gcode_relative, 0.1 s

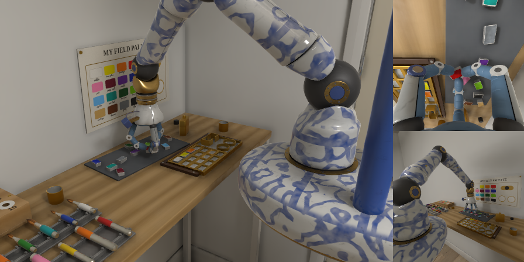R 543 29 32, 0 -1 -100, 87 -49 0, 17, tips 0 -17 133, 13 7 131, -15 10 133. Base. Camera -77 761 474, 49 -79 -37, -85 -53 1

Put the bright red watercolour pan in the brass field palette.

G91 G1 X-8.5 Y-12.8 Z2.4 A0.2 B0.1 C5.9 S2.4
